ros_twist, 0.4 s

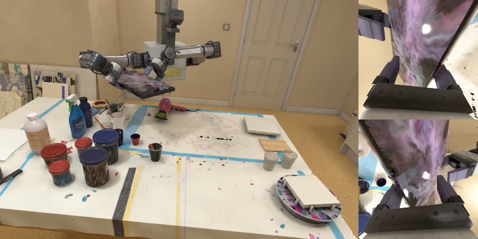R 507 -404 339, -18 75 -64, -22 60 77, 79. L 494 -257 339, 34 -69 -64, -21 61 -77, 79. Base. Camera 1635 -587 725, -80 36 -48, 39 92 5

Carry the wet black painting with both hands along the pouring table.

right_twist: {linear: {x: 0.000, y: 0.000, z: 0.000}, angular: {x: 0.00, y: 0.00, z: 0.00}}
right_gripper: {position: 0.079}
left_twist: {linear: {x: 0.000, y: 0.000, z: 0.000}, angular: {x: 0.00, y: 0.00, z: 0.00}}
left_gripper: {position: 0.079}
cmd_vel: {linear: {x: -0.001, y: -0.005}, angular: {z: -0.021}}
